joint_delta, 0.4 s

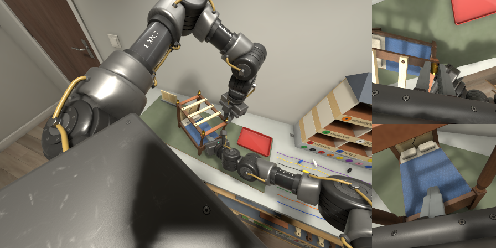R joints 67 -7 -122 82 6 -30 -94, 452 240 901, 35 78 -52, 91 -41 -1, 0. L joints 111 23 -126 105 -58 12 -23, 518 202 1042, 0 0 -100, -21 -98 0, 15. Torso joints 845. Base. Head 46 53. Camera 99 51 1532, 42 43 -80, 72 -69 0

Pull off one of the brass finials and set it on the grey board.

R494493498476473513512501 L515502505493490521493486 T499
